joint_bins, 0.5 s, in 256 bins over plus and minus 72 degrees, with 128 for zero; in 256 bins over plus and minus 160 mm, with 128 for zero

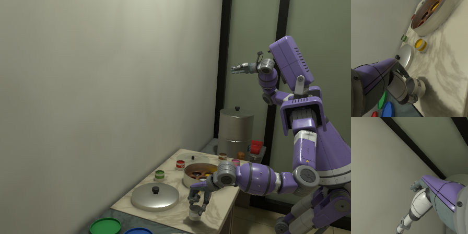R joints 103 53 -26 133 30 -115 138, 500 -290 548, 95 25 -17, 23 -97 -12, 96, tips 15 -12 123, 21 106 124, 4 106 125, -13 107 122. L joints 10 56 31 88 76 -61 -62, 424 561 64, 19 29 -94, -84 55 0, 28, tips 15 -16 124, 16 -75 126, 6 -44 68, -10 -40 60. Torso joints 428. Base. Camera 98 1574 744, 37 -89 -27, -92 -39 3

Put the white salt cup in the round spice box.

128 128 128 128 128 128 128 255 128 128 128 128 128 128 128 128 128 128 128 128 132 131 115 160 116 124 158 35 128 128 128 128 128 128 128 128 125 128 127 127 128 128 128 128
